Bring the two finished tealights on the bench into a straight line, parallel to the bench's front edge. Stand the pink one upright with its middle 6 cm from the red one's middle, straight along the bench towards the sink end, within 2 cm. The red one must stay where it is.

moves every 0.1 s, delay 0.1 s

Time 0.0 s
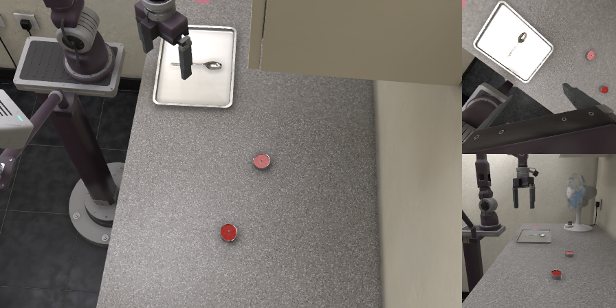C563 R470756441500599490575493434110e413670465

hold
R503502498500502499500
R508505494501506497500
R514509490502510494500
R519512486502514492500
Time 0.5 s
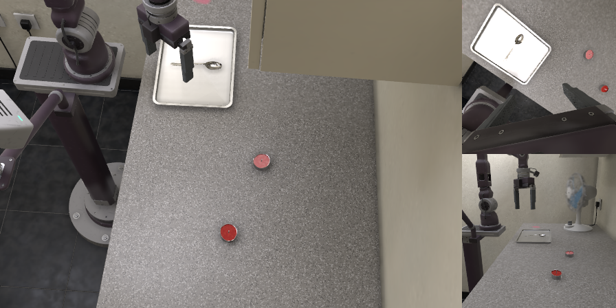C563 R473759439505600491568491427110e415670465

R522514484502516491500
R524515483502517491500
R524515483502517490500
R524515483502517490500
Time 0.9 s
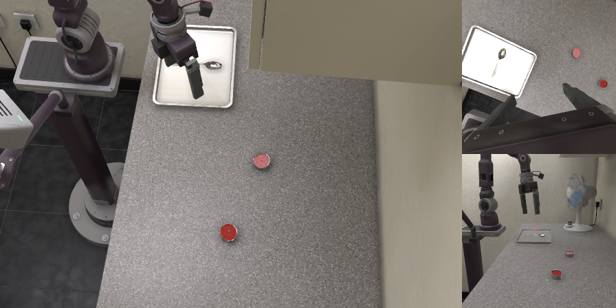C563 R482764433513599492551487415110e423670463

R524515483502517490500
R524515483502517490500
R523515483502517490500
R523516482502518490500
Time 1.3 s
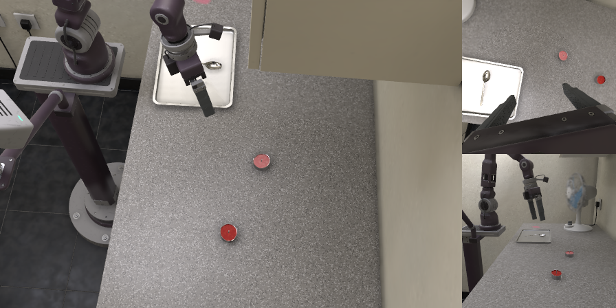C563 R491771426524597491527485405110e431671460

R523515483502517490500
R523515483502517490460
R523516483502517490460
R523516483502517490460
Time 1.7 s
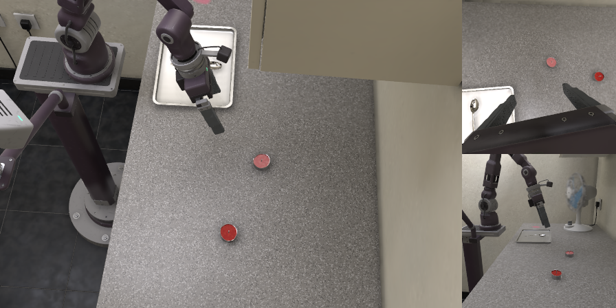C563 R500777419534593487502486401104e440674456

R523516483502517490462
R523516483502518490500
R522517483502518490500
R522518484502517490500
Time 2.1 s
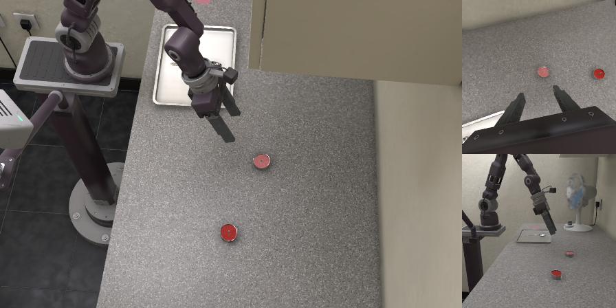C563 R510784412542589481477490403066e451678453

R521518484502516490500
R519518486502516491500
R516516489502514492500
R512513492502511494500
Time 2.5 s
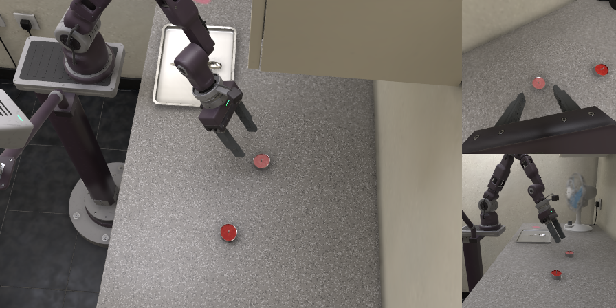C563 R517791407547584474455497411066e460684449

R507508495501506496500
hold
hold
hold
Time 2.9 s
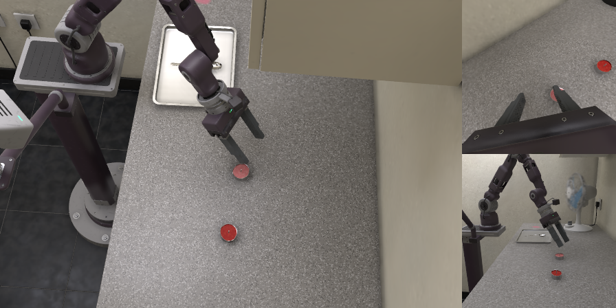C563 R519793405549583472450500413066e463686448

R495500490500502500500
R490501479500504500500
R489509476500506500500
R492517480500506500500
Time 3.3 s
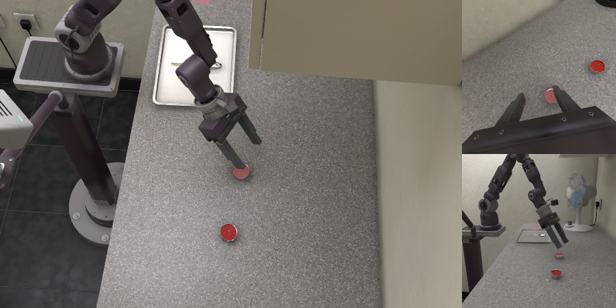C563 R516794399548583470446500416066e462686444

R496522488
R499522494500502500500
R500519498
R501514499
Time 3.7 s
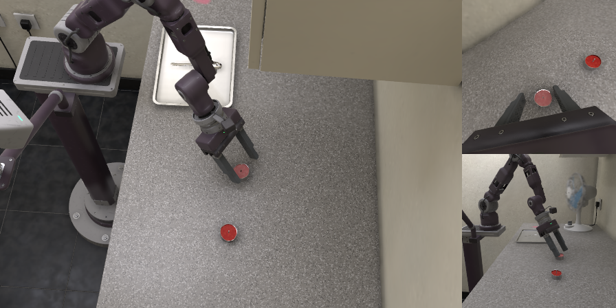C563 R515803396546583468443500418066e467692438

R500508500
hold
hold
R500500500500500500460
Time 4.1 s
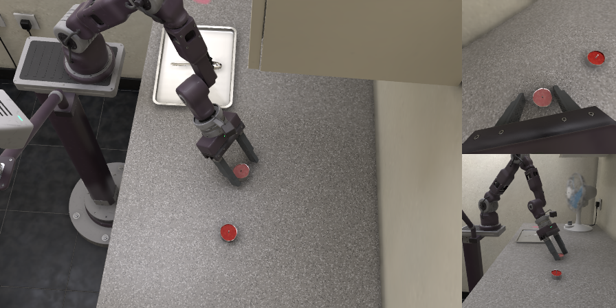C563 R515805396546583468443500418066e468693437

R500500500500500500460
R500500500500500500460
hold
R500500500500500501460
R500500500500500500461
R500500500500500500500
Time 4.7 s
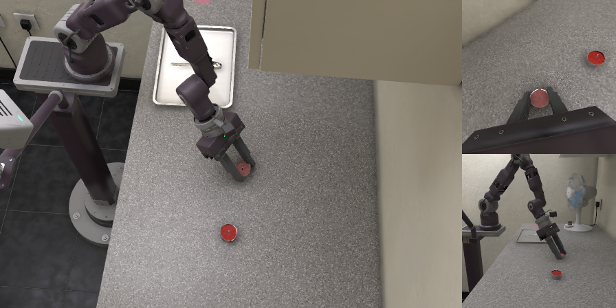C563 R515805396546583468443500418039e468693437

hold
hold
hold
hold
R500490499
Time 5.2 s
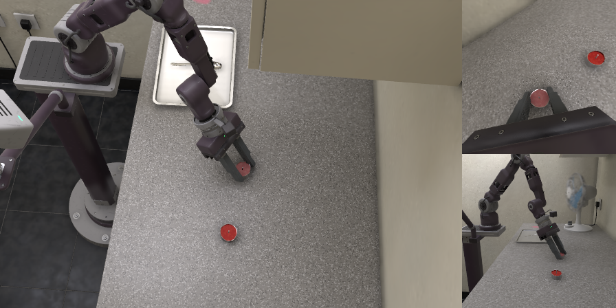C563 R515805396546583468443500418039e468693437

R500480498
R500475495
R499477492
R499485494
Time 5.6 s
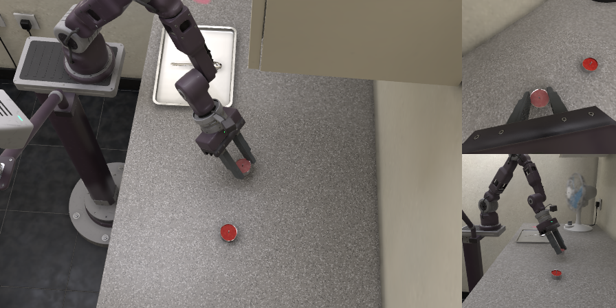C563 R515795394546583468443500418039e463688440

hold
R500499500
hold
hold
R498498489500502500500
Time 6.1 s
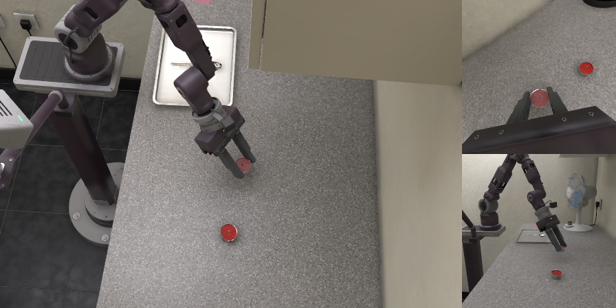C563 R515795393546583468443500418039e462688441

R496495476500505500500
R493493463500507499500
R491492455499509499500
R489493448499510499500
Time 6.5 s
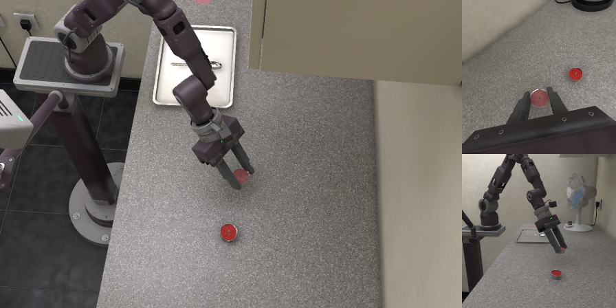C563 R513792381544583465436501423039e461689436

R489494446498510499500
R489497446498510499500
R489499447498510499500
R489503448499511499500
